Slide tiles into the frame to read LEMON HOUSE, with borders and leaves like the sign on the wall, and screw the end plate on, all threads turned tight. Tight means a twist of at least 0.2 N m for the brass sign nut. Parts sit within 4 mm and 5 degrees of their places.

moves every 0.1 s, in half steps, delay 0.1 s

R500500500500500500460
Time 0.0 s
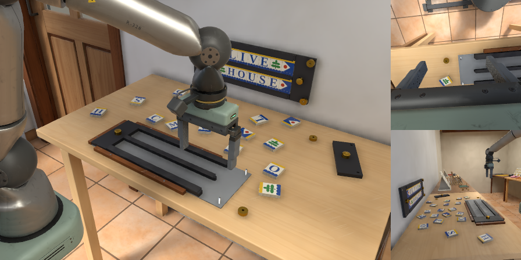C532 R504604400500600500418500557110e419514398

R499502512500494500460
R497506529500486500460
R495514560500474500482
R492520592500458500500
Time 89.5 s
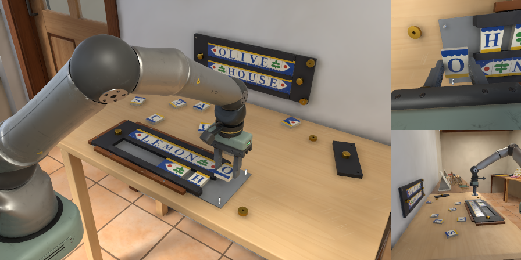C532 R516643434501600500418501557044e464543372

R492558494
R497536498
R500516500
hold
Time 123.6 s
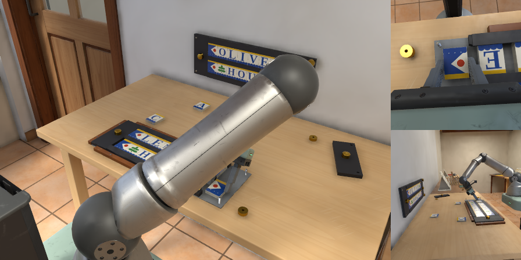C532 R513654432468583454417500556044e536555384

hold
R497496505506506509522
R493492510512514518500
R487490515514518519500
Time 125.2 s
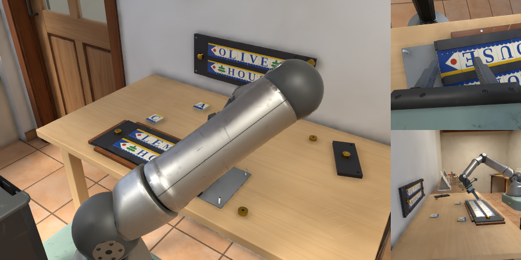C532 R501647442451581468427481565066e538556382

R577470519512516486500e497482469
R604490528513522482500e505494472
R618498530515524479500e504496481
R619498531514526476500e500496486
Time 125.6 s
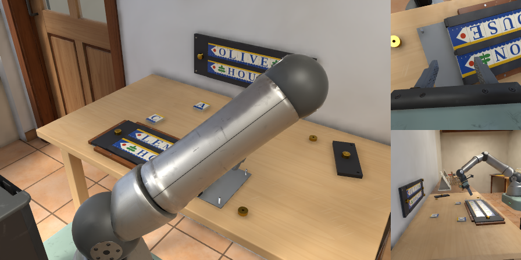C532 R520641447457588482434483573066e537552376

R619500531513526475500e502500494
R621500532511526474500e502502501
R621500532509528472500e502506508
R621500532508528474500
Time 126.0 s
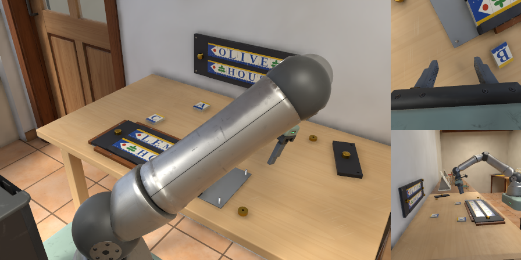C532 R547641454473596498447487584066e537552374

R619500531507526473500
R621500532505528472500
R620498534503528471500
R621500532503528471500
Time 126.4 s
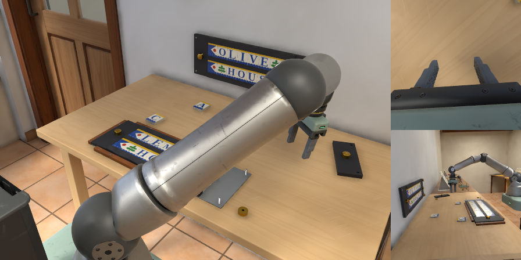C532 R574640461493600506465492593066e538555380

R621500532502530470500e506540551
R618500533499530470500e505552559
R609502532497528473500
R597502528497524476500
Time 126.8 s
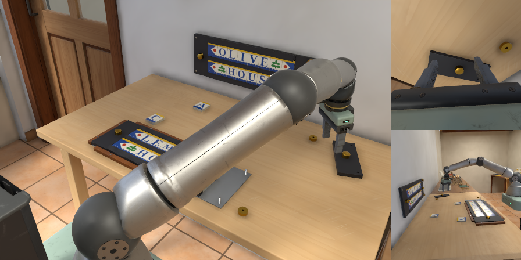C532 R601640468515599505485498599066e539564391

R564512517499516484500
R530520509500508490500
R511516505499502494500
hold
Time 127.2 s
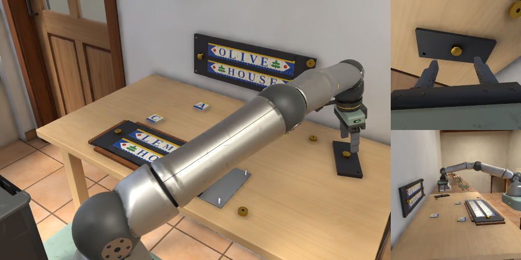C532 R612643471525597501495500600066e539576402

hold
hold
R500520500500500500474
R500538500
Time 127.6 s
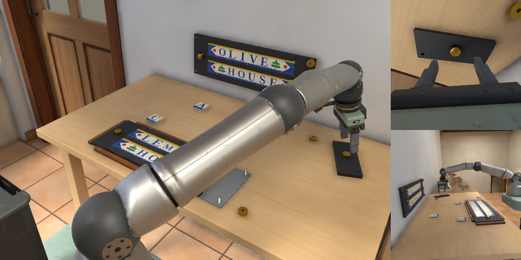C532 R612643471526597501495500600063e539576402

R498546499
R498542499
R498526499
hold
